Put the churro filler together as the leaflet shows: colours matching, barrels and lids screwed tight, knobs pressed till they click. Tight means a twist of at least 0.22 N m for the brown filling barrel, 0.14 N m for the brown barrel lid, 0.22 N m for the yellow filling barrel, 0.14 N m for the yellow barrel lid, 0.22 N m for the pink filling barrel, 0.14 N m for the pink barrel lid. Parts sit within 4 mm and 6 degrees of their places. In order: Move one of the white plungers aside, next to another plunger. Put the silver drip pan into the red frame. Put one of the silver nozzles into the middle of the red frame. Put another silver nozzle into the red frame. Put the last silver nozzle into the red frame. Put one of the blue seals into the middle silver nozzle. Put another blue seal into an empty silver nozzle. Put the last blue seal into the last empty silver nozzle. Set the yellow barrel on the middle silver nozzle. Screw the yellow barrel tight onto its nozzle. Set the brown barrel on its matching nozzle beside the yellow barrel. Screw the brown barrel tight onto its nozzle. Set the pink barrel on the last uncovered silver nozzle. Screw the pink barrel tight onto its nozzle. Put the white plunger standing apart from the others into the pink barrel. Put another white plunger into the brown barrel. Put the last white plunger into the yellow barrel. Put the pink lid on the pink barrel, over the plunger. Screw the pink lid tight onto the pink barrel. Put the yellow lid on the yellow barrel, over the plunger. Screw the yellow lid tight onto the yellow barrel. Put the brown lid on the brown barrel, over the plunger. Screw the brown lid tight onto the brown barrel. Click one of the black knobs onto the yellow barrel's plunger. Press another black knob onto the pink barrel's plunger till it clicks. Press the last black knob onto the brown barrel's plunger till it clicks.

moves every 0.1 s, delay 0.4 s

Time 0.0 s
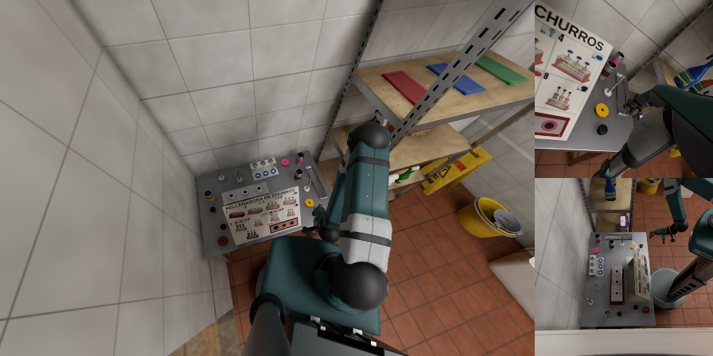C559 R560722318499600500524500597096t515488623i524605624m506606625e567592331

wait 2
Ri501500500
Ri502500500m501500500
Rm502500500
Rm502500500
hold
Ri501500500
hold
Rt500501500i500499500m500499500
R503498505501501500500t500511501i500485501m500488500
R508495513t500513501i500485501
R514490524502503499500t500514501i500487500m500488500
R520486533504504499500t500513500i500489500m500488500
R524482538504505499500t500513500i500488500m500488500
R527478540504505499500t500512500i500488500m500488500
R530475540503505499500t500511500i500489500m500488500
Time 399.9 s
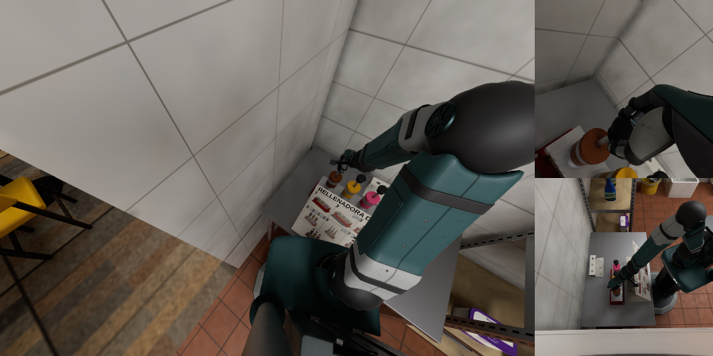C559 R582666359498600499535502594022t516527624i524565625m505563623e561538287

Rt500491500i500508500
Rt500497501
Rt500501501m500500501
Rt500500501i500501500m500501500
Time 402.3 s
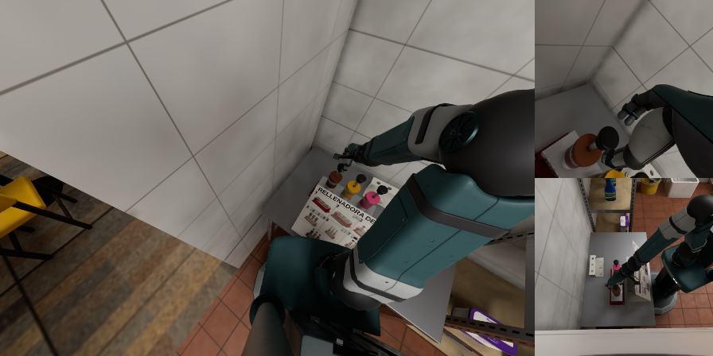C559 R582656358498600501536500593047t515516624i524577625m506578625e558534278

Rt500504500i500496500m500495500
Rt500504500i500496500m500495500
Rt500504500i500496500m500495500
Rt500504500i500496500m500495500
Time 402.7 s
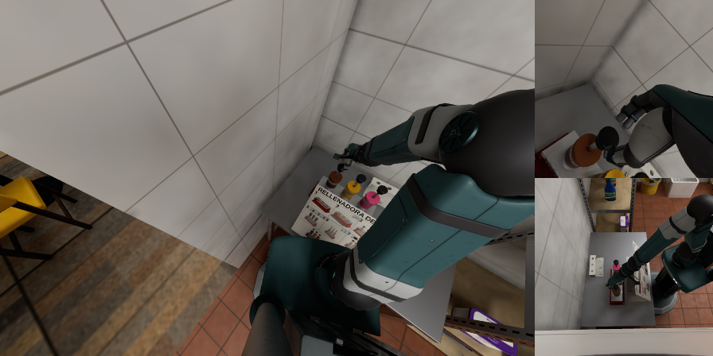C559 R582656358498600501536500593039t515520624i524573625m506572625e558534278

Rt499504500i500496500m500495500
Rt499504500i500496500m500495500
Rt500504500i500496500m500495500
Rt500504500i500496500m500495500
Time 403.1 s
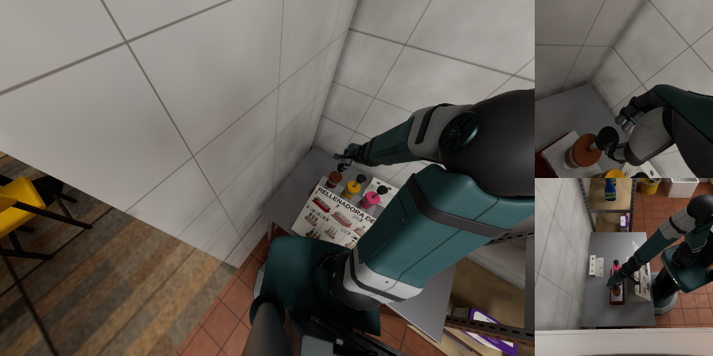C559 R582656358498600501536500593027t516525624i524568625m506566625e558534278

Rt500504500i500496500m500495500
Rt500504500i500496500m500495500
Rt500505500i500496500m500495500
Rt500505500i500495500m500495500
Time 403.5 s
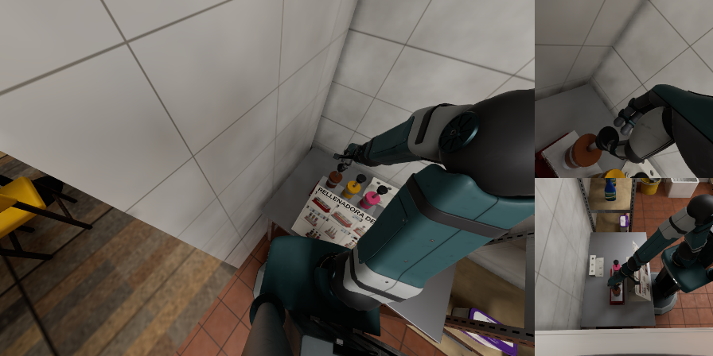C559 R582656358498600501536500593017t515529624i524563625m506559625e558534278

Rt500505500i500495500m500496500
Rt500505500i500495500
Rt500505500i500495500
Rt500505500i500496500
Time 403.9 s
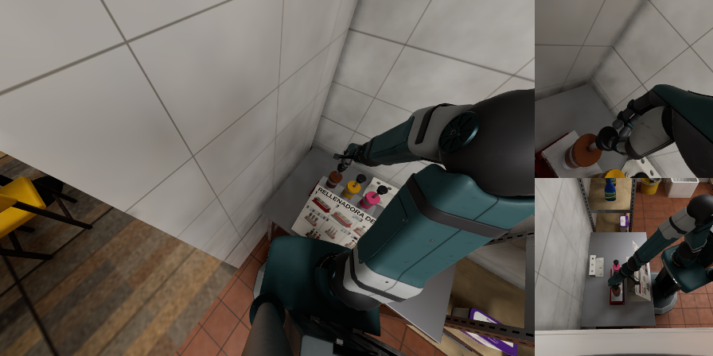C559 R582656358498600501536500593006t515535624i524558625m506553626e558534278

Rt500503499i500498499m500498499
Rt501511496i498495498m500495497
Rt502519492i497491496m499490495
Rt501512496i498494498m499494497
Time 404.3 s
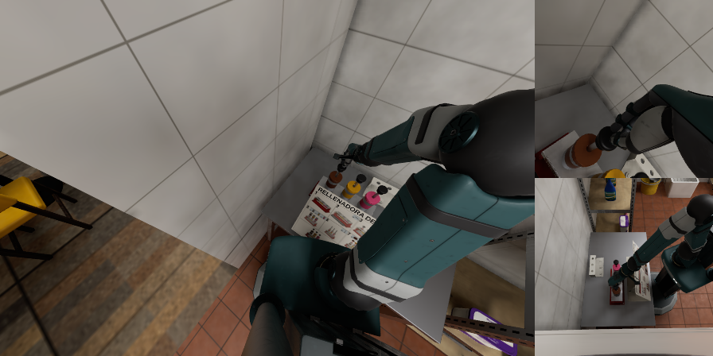C559 R582656358498600501536500593000t515540625i524553626m506551626e558534278

Rt500503499i500498499m500499499
R501502500t500501500i500499500m500499500
R501506500t500501499i500499500m500499500
R500509500m499499500
R500509500
R500508500m500499499
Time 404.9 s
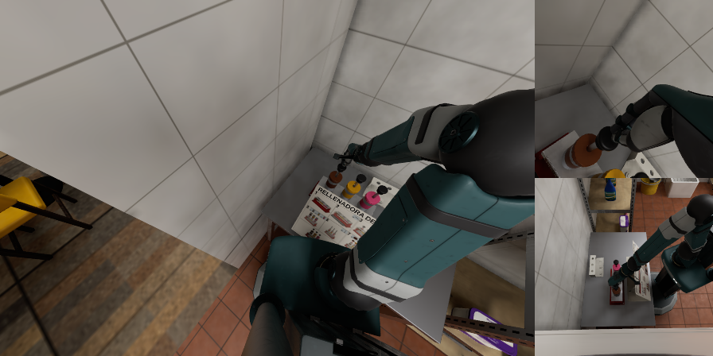C559 R582656358498600501536500593000t515543624i523551625m506549625e558534278

R500508499t500503499
R500511499500500500500t501512496i499495498m500495497
R500513499t502521492i497491496m499491495
R500513499t503525489i497489495m499489494
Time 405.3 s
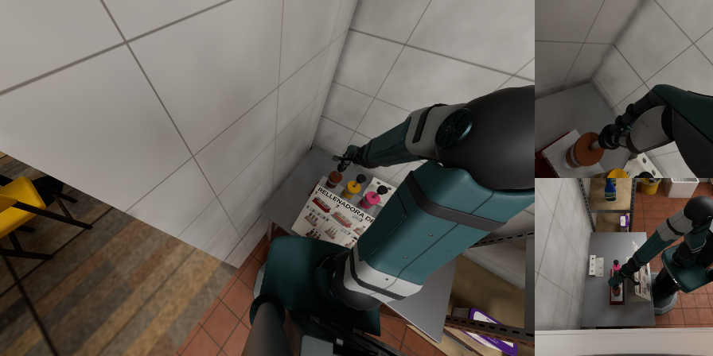C559 R582658358498600501536500593000t515541624i524551625m506549625e558535280

R500514499
R501514499m500491495
R501514498
hold
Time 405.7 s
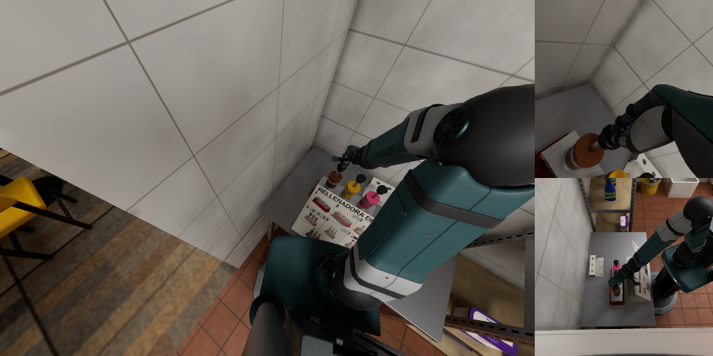C559 R582659359499600502536498593000t515544623i523550625m505548624e559536282

hold
R500506498t501516493i498495498m499498498
R500497498t499492501i502512502m502517503
R501486499t499466503i502535502m502539503
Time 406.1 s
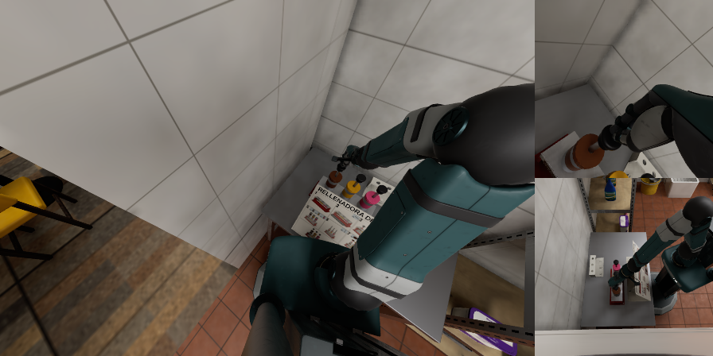C559 R582659360499600503536498593000t516545623i524549625m506546623e559536282

R501474499t499456502i501536501m502541502
R500466496t499462500i500531499m499528500
R498465491t500480498i498516498m498516498
R494472479
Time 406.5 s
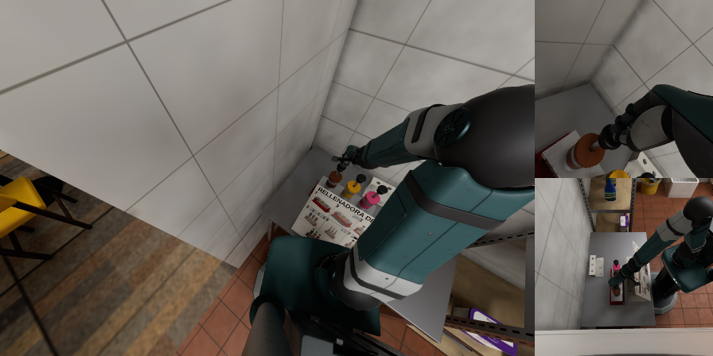C559 R581658358498600501536499593000t516545623i524552626m506550624e558535280

R490481467
R488488461m500501500
R488491463
R491493471499501501500
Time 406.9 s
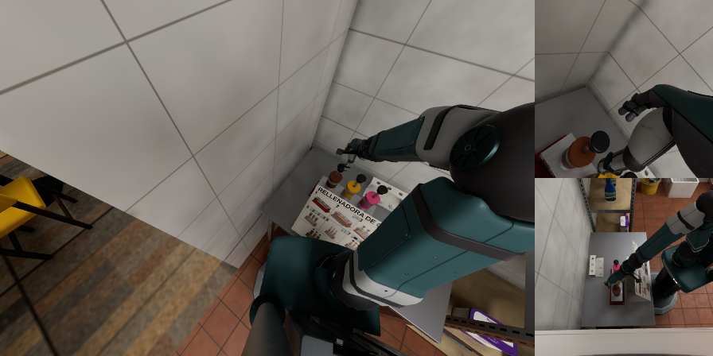C559 R581645356499600501536499593078t515500625i525593626m507593625e553531265

R495495481
R498497491
hold
R500500500
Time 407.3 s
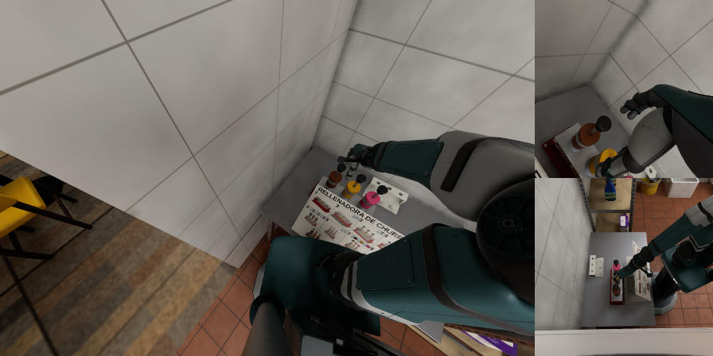C559 R576640341499600502536499593081t515499624i524594626m506595625e547529248

hold
hold
hold
hold
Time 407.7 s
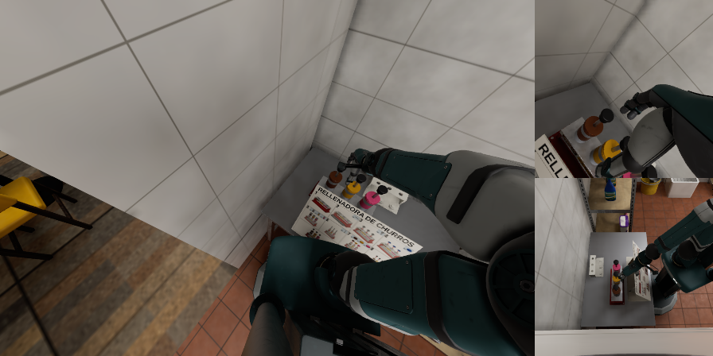C559 R575638337498600501537500593081t515499624i524594626m506595625e546530245

hold
hold
hold
hold
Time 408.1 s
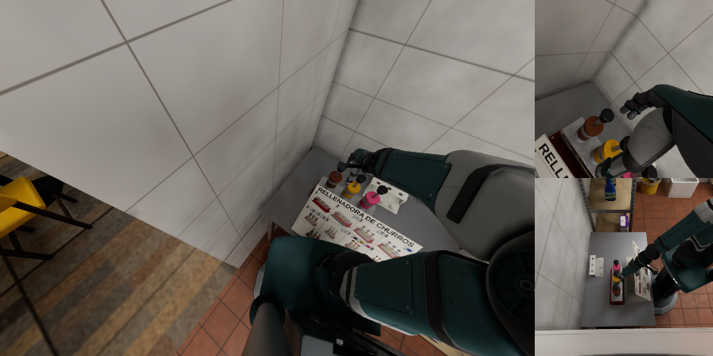C559 R575639337498600501537500593081t515499624i524594626m506595625e546530245

hold
hold
hold
hold
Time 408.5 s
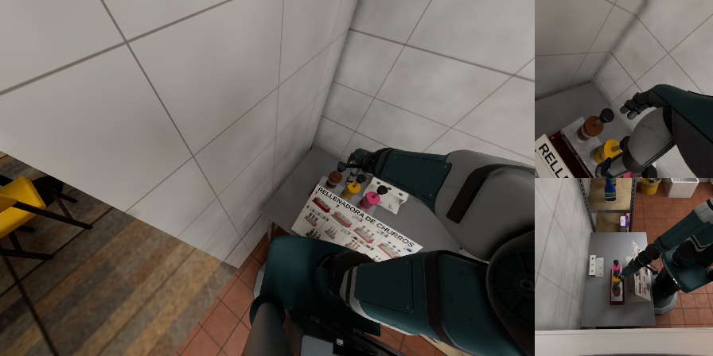C559 R575639337498600501537500593081t515499624i524594626m506595625e546530245

done
